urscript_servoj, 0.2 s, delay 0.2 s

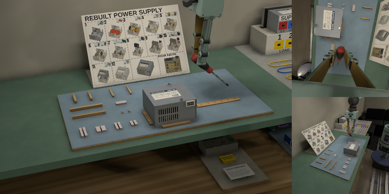R joints 19 36 92 3 48 -41, 832 -268 185, 9 1 -100, 32 -95 2, 32. Torso joints 67. Base. Camera 914 1264 816, 7 -89 -46, -100 -6 -3
servoj([0.3395, 0.6279, 1.6017, 0.0582, 0.8316, -0.7076])
rq_move(208)
set_torso([0.067])
set_base([0.000, 0.000, 0.0000])

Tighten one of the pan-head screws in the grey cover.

servoj([0.4550, 0.5116, 1.8407, 0.5438, 0.5590, -1.2165])
rq_move(218)
set_base([0.000, 0.000, 0.0001])
